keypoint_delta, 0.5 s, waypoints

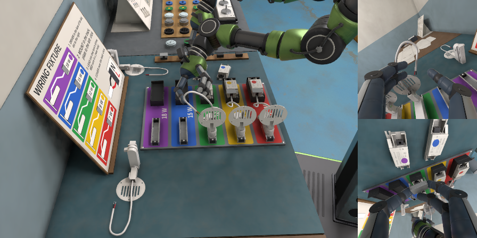R 76 649 1051, 6 79 -61, 97 -20 -16, 15, tips 0 -17 143, 12 26 147, -12 5 141. L 19 596 727, -6 21 -98, -81 56 17, 40, tips 0 29 145, 12 -28 147, -12 -28 146. Base. Camera 764, -2 69 73, 100 3 0

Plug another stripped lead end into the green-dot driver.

R508478448510497499488501502t500507498i500480494m500506503 L500500500494500500501493498t500501500i500500500m500500500
